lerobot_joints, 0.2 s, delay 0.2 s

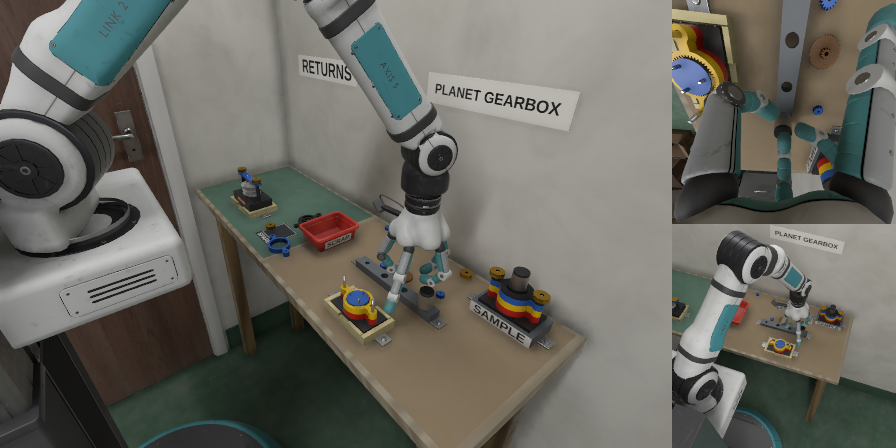R joints 20 37 108 0 35 28, 538 -175 69, -1 0 -100, 67 -75 -1, 28, tips 0 -22 132, 109 -35 133, 12 17 132, -13 18 132, -110 -36 131. Torso joints 706. Base. Camera 106 -549 511, 49 72 -50, 82 -57 -2
{"j1.pos": 20.3, "j2.pos": 37.3, "j3.pos": 107.6, "j4.pos": 0.2, "j5.pos": 35.4, "j6.pos": 27.8, "grip.pos": 18, "thumb_x.pos": 0.0, "thumb_y.pos": -22.4, "thumb_z.pos": 132.1, "index_x.pos": 109.1, "index_y.pos": -35.2, "index_z.pos": 132.8, "middle_x.pos": 12.4, "middle_y.pos": 17.3, "middle_z.pos": 132.1, "ring_x.pos": -12.7, "ring_y.pos": 18.1, "ring_z.pos": 132.4, "little_x.pos": -110.4, "little_y.pos": -36.0, "little_z.pos": 131.4, "t1.pos": 706.4, "forward.pos": 0.0, "left.pos": 0.0, "turn_left.pos": 0.0}

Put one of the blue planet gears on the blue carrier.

{"j1.pos": 19.9, "j2.pos": 47.4, "j3.pos": 93.9, "j4.pos": 0.2, "j5.pos": 39.0, "j6.pos": 56.7, "grip.pos": 17, "thumb_x.pos": 0.0, "thumb_y.pos": -21.2, "thumb_z.pos": 132.2, "index_x.pos": 112.8, "index_y.pos": -36.6, "index_z.pos": 129.1, "middle_x.pos": 11.6, "middle_y.pos": 16.4, "middle_z.pos": 132.6, "ring_x.pos": -12.7, "ring_y.pos": 17.1, "ring_z.pos": 132.4, "little_x.pos": -113.5, "little_y.pos": -36.6, "little_z.pos": 127.9, "t1.pos": 706.4, "forward.pos": -0.2, "left.pos": 0.1, "turn_left.pos": 0.0}
